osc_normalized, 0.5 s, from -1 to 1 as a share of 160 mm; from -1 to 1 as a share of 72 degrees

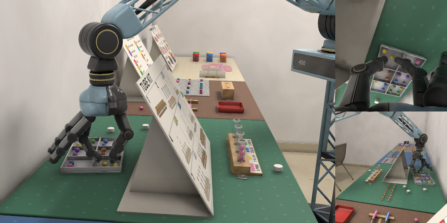R 907 161 43, -1 0 -100, 100 0 -1, 16, tips 0 -20 176, 30 125 157, 0 19 178, -30 125 157. Base. Camera 1054 1055 402, -31 -91 -27, -95 32 1

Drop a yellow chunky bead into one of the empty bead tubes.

[0.016, -0.010, -0.100, 0.000, 0.000, 0.000, 1.00, 0.000, 0.038, 0.000, 0.000, 0.000, 0.000, 0.000, -0.030, 0.000, 0.000, 0.000, 0.000, 0.000, 0.000, 0.000]
